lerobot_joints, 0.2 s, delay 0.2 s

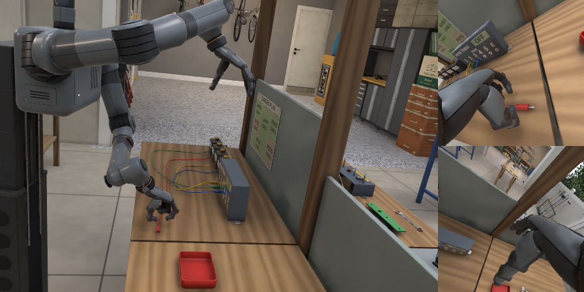R joints 95 44 -62 86 -111 88 -119, 585 22 511, 0 0 -100, 100 0 0, 96, tips 17 -13 122, 29 106 123, 6 107 125, -18 107 121. L joints 19 10 -76 86 -11 -96 118, 406 -30 35, 0 -4 -100, -77 -63 2, 15, tips 17 -25 107, 26 -68 109, 6 -44 75, -13 -40 66. Torso joints 868. Base. Camera 592 -1207 705, -2 95 -30, 99 6 13
{"right_j1.pos": 95.1, "right_j2.pos": 44.2, "right_j3.pos": -61.7, "right_j4.pos": 86.4, "right_j5.pos": -111.4, "right_j6.pos": 88.0, "right_j7.pos": -119.3, "right_grip.pos": 100, "right_thumb_x.pos": 16.8, "right_thumb_y.pos": -12.7, "right_thumb_z.pos": 121.9, "right_index_x.pos": 29.1, "right_index_y.pos": 106.0, "right_index_z.pos": 123.5, "right_middle_x.pos": 5.6, "right_middle_y.pos": 107.0, "right_middle_z.pos": 124.6, "right_ring_x.pos": -18.0, "right_ring_y.pos": 106.8, "right_ring_z.pos": 121.1, "left_j1.pos": 19.5, "left_j2.pos": 10.1, "left_j3.pos": -75.6, "left_j4.pos": 86.0, "left_j5.pos": -11.5, "left_j6.pos": -96.0, "left_j7.pos": 118.2, "left_grip.pos": 16, "left_thumb_x.pos": 17.3, "left_thumb_y.pos": -24.7, "left_thumb_z.pos": 107.3, "left_index_x.pos": 25.9, "left_index_y.pos": -68.4, "left_index_z.pos": 108.9, "left_middle_x.pos": 5.6, "left_middle_y.pos": -43.9, "left_middle_z.pos": 74.9, "left_ring_x.pos": -13.1, "left_ring_y.pos": -40.3, "left_ring_z.pos": 66.3, "t1.pos": 868.5, "forward.pos": 0.0, "left.pos": 0.0, "turn_left.pos": 0.0}

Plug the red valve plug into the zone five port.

{"right_j1.pos": 95.1, "right_j2.pos": 44.2, "right_j3.pos": -61.8, "right_j4.pos": 86.4, "right_j5.pos": -111.4, "right_j6.pos": 87.9, "right_j7.pos": -119.2, "right_grip.pos": 100, "right_thumb_x.pos": 16.8, "right_thumb_y.pos": -12.7, "right_thumb_z.pos": 121.9, "right_index_x.pos": 29.1, "right_index_y.pos": 105.9, "right_index_z.pos": 123.5, "right_middle_x.pos": 5.6, "right_middle_y.pos": 107.0, "right_middle_z.pos": 124.6, "right_ring_x.pos": -18.0, "right_ring_y.pos": 106.8, "right_ring_z.pos": 121.1, "left_j1.pos": 19.9, "left_j2.pos": 9.5, "left_j3.pos": -76.5, "left_j4.pos": 84.6, "left_j5.pos": -11.3, "left_j6.pos": -95.0, "left_j7.pos": 118.4, "left_grip.pos": 15, "left_thumb_x.pos": 17.5, "left_thumb_y.pos": -25.2, "left_thumb_z.pos": 107.1, "left_index_x.pos": 25.8, "left_index_y.pos": -67.6, "left_index_z.pos": 108.8, "left_middle_x.pos": 5.6, "left_middle_y.pos": -43.9, "left_middle_z.pos": 75.0, "left_ring_x.pos": -13.3, "left_ring_y.pos": -40.3, "left_ring_z.pos": 66.5, "t1.pos": 868.9, "forward.pos": 0.0, "left.pos": 0.0, "turn_left.pos": 0.0}
